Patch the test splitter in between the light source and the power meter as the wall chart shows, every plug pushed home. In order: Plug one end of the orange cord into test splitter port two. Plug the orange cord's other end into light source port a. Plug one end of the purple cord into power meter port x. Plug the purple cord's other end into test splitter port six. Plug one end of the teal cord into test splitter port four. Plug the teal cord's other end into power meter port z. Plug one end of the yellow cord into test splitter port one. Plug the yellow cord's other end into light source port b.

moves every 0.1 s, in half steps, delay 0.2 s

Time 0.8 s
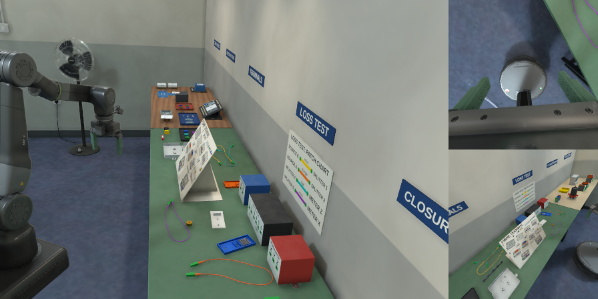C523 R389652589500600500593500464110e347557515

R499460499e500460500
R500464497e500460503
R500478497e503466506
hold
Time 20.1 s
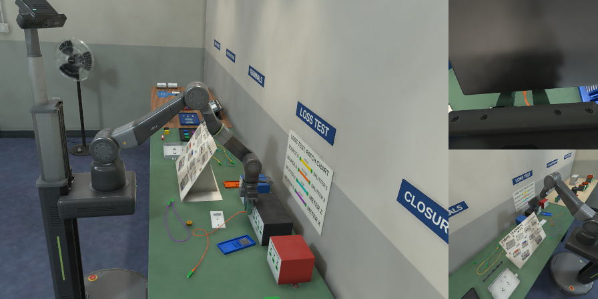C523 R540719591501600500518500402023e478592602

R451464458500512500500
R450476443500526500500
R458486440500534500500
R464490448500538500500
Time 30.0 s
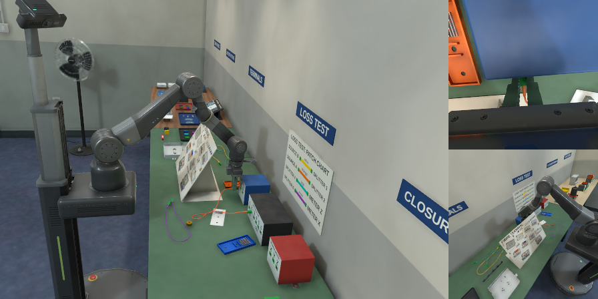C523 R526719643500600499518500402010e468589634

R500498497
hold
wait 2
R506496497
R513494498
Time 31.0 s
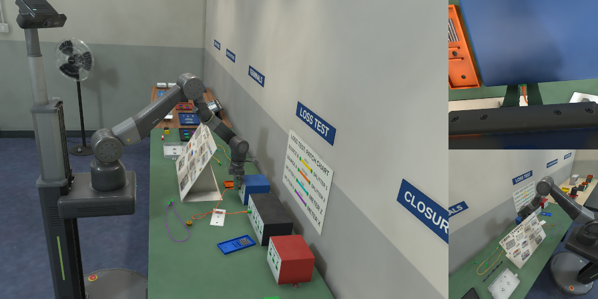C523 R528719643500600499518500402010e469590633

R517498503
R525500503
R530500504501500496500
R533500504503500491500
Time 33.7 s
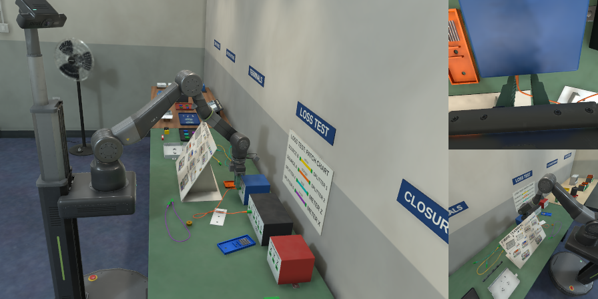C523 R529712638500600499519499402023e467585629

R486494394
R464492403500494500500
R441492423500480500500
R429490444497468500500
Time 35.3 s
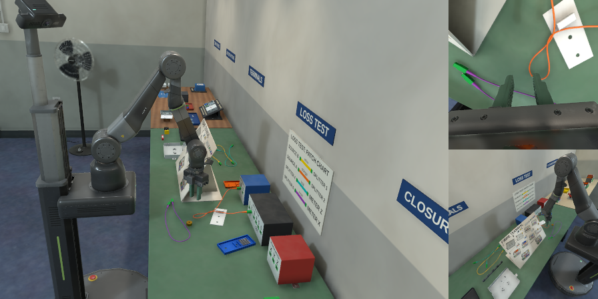C523 R479711603500600500583500444030e452564613

R430520529500462500500
R431520530501464501500
R435518529501466501500
R441516523500472500500
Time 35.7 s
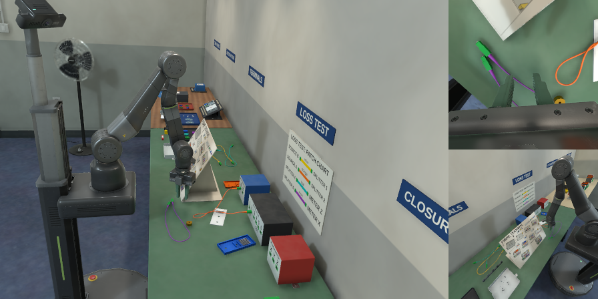C523 R463716609500600499595499470030e451566622

R451514519500482500500
R462512516500490500500
R477506509
hold
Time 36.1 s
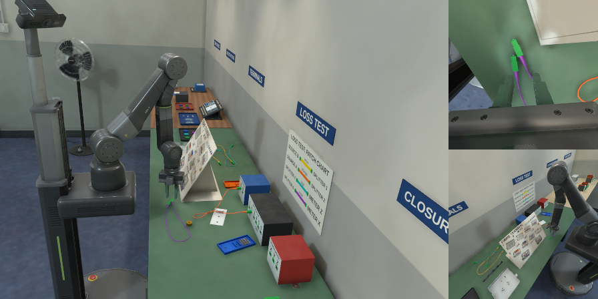C523 R451719615500600500600500490030e450570633

hold
hold
hold
R498512490500500500486
R498524479
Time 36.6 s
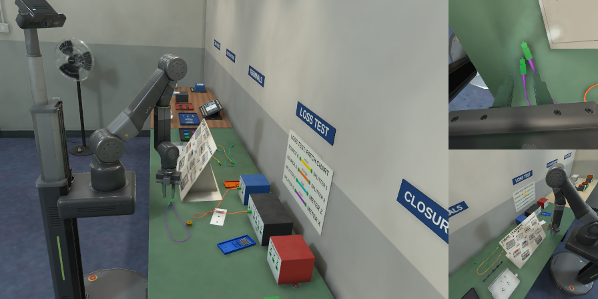C523 R448720616500600500600500492030e449571636

R497534475
R497538477
R497534486
R500524494
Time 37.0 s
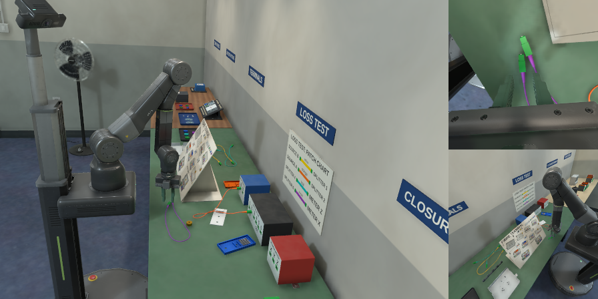C523 R448725613500600500600500492030e456577636

R499514501
R499508504
R499502516
R499500524500502500500
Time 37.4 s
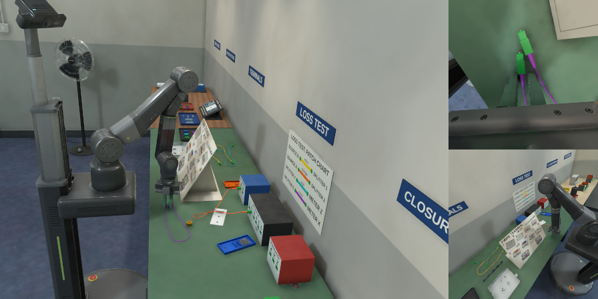C523 R448730611500600500600500492016e462584638

R500500523
R502500513
R500500506
hold
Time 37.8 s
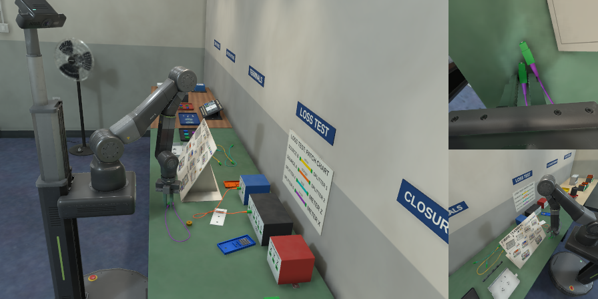C523 R448731615500600499600500491016e459584642

R499500499500498500484
hold
hold
hold
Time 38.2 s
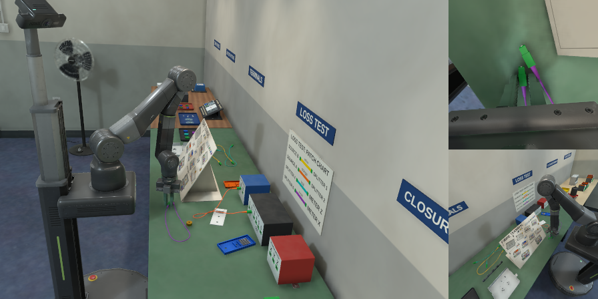C523 R449731616500600500600500491016e459584642

hold
hold
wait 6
R497474497
R499446493500502500500
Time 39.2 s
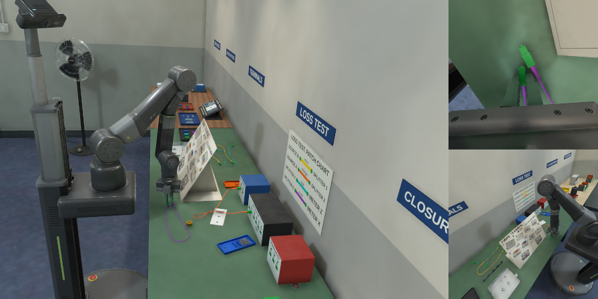C523 R449731616500600500600500492010e459584642

R500420477500510500500
R501406456500518500500
R501406436500522500500
R502414424500522500500
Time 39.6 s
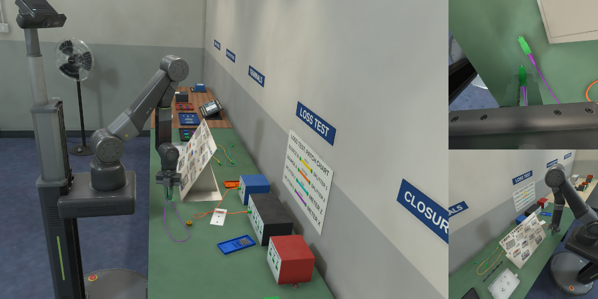C523 R449718613499600500599500487010e451572635

R503424417500522500500
R503430411497524500500
R506432408497524500500
R509434405499522499500
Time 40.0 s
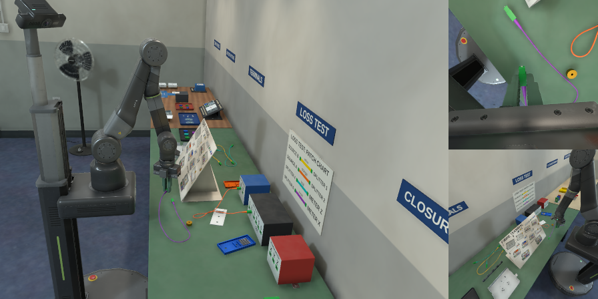C523 R449700596500600501595501470010e434553610

R513440404500522500500
R520446402499524501500
R532454402497524500500
R541462401497522500500
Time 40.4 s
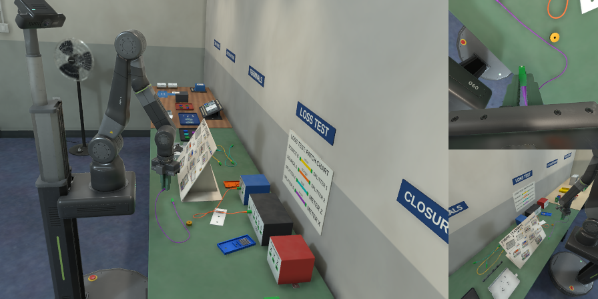C523 R451686576500600501589500454010e416545594

R554474402499522501500
R563484405499524501500
R571496410497524500500
R575504414497522500500
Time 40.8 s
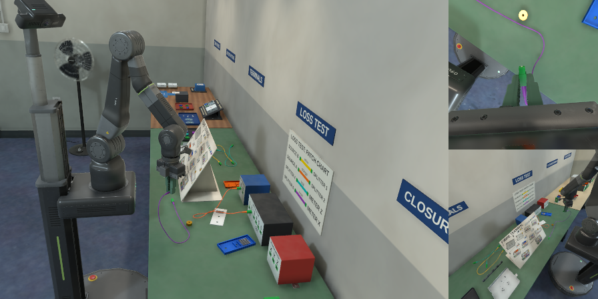C523 R461679555500600501580501439010e415545586

R578508417499522499500
R580510419499524499500
R580510421499524499500
R580512421499522499500
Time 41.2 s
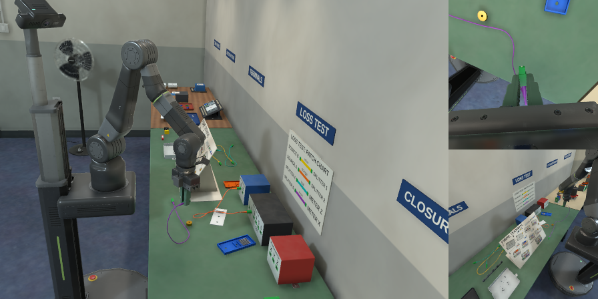C523 R477680536500600500568500427010e428551576

R581514426499522499500
R584520431500522500500
R587528443500522500500
R591538455499524499500
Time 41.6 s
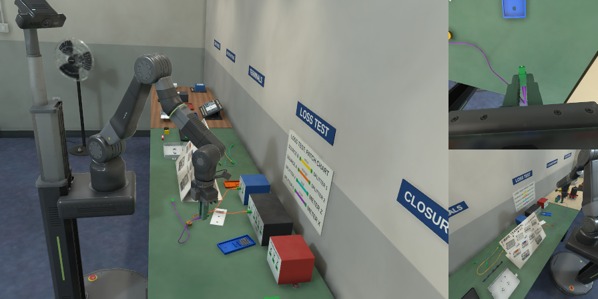C523 R495683519499600500554500416010e442560566

R592548475499524499500
R590558493499522499500
R588566510499522499500
R582570522499522499500
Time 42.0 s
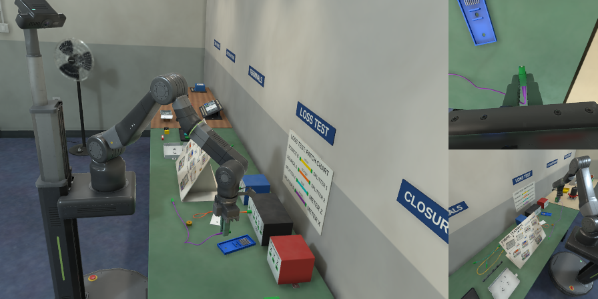C523 R515692510499600500539501408010e457575558

R581572529499522499500
R578570529500522497500
R572562526500514497500
R565552522
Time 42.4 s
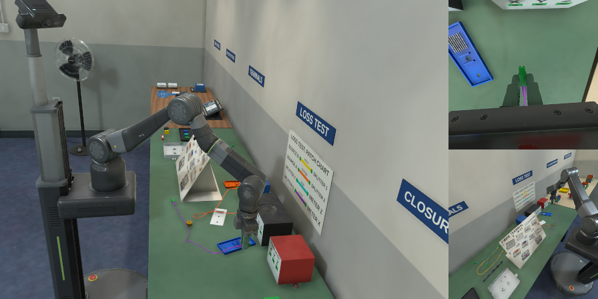C523 R533708514499600500523500403010e471592558

R551538516500502500500
R535524510
R517508505
R503500503
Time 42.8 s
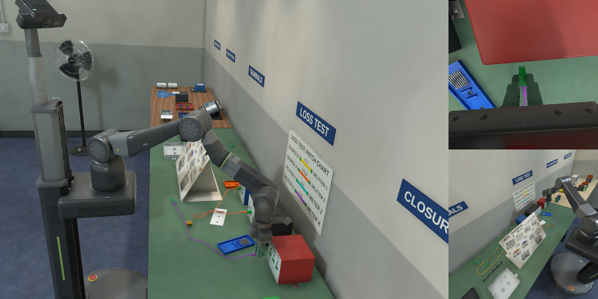C523 R547719518499600500518500402010e480608560

hold
hold
hold
hold
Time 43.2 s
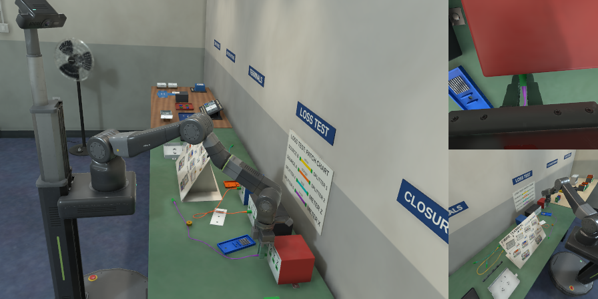C523 R548719518499600500518500402010e482611560

R497496503
R499496504
hold
hold
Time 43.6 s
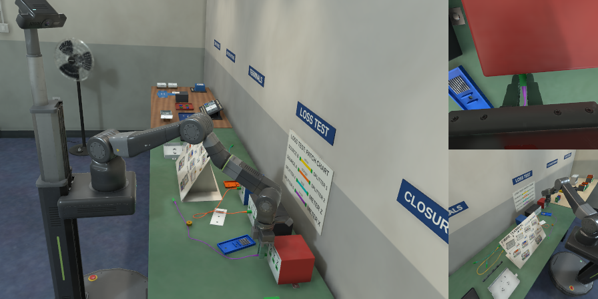C523 R548719518499600500518500402010e482611560

hold
hold
hold
hold
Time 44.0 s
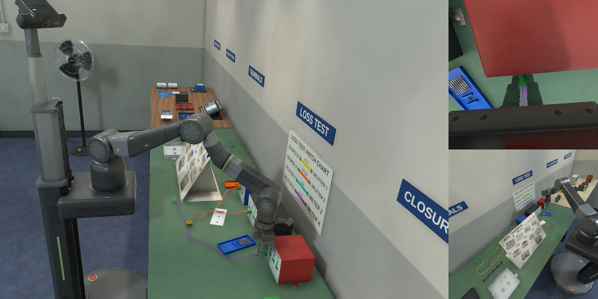C523 R548719519499600500518500402010e482611560

hold
hold
hold
hold
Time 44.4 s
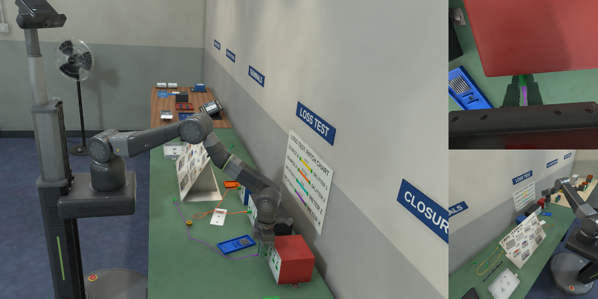C523 R548719519499600500518500402010e482611560

hold
hold
hold
hold
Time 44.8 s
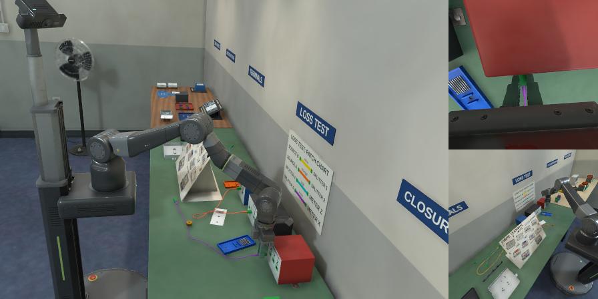C523 R548719519499600500518500402010e482611560

hold
hold
R506496506
R514496508
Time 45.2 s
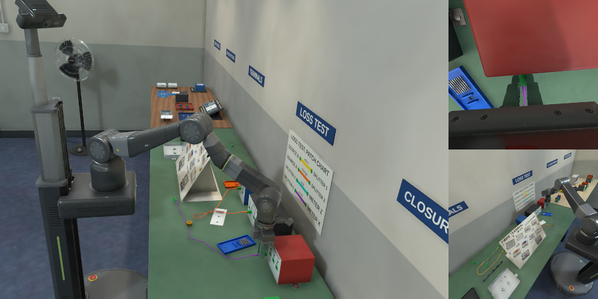C523 R548719519499600500518500402010e482611560

R513498507
R510498504499500499500
R510498504
R511498503
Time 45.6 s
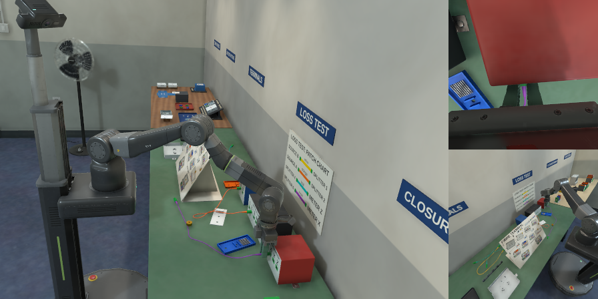C523 R551719520499600500518500402010e483613561

R516498504
R523496505
R528496508500500494500
R531496508501500490500
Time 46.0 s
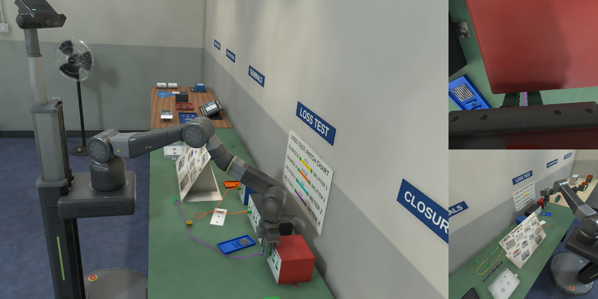C523 R553719520499600500518500402010e484615561

R533496507
R528496505
R514496503499500493500
R500496500497500497500
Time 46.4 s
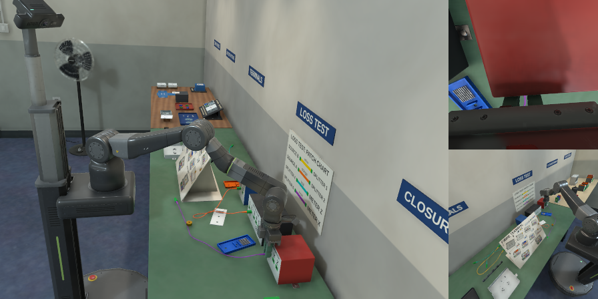C523 R554719520499600501518501402010e484618561

R494496500499500499500
R493496501
hold
hold
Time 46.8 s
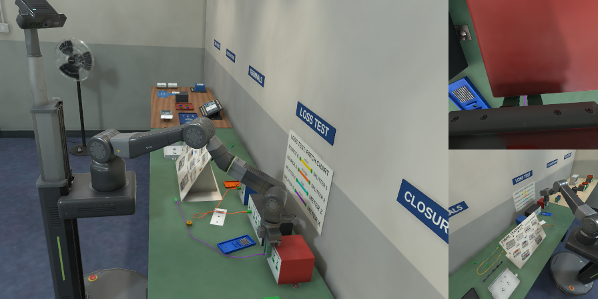C523 R554719520499600500518500402010e484616562

hold
hold
hold
hold
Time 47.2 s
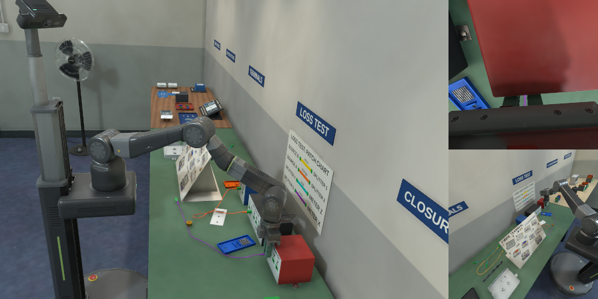C523 R554719520500600500518500402010e484615562

hold
hold
hold
R493496501500500500513
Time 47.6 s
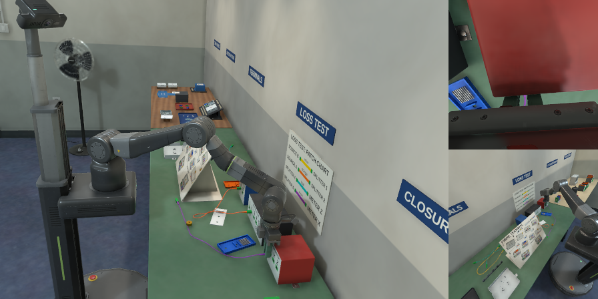C523 R554719520500600500518500402010e484615561

hold
hold
hold
hold
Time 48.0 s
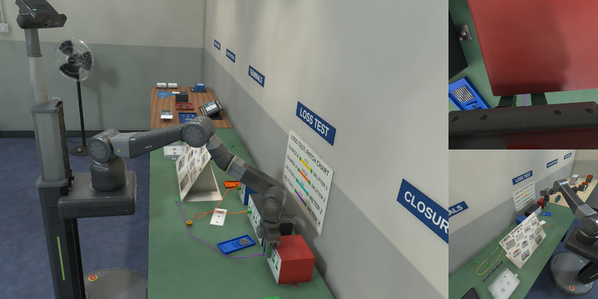C523 R554719520500600500518500402023e484614561

hold
hold
R482482504
R462464510500498500507
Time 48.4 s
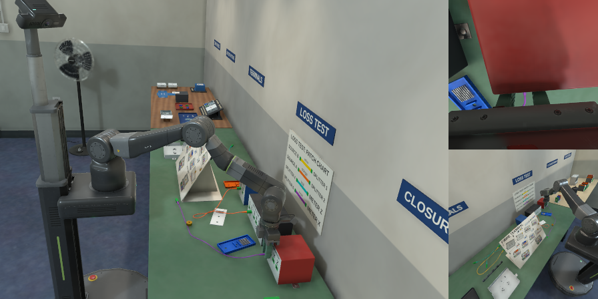C523 R553719520500600500518500402023e483614561

R442460530499490499500
R428470553500480500500
R426480567501472499500
R430488569501466499500
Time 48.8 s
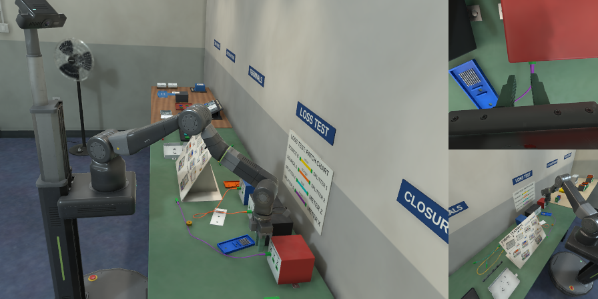C523 R544713525501600499523499403025e480604563

R434494570500464500500
R437496570500462500500
R434498570501462499500
R434498570501464499500
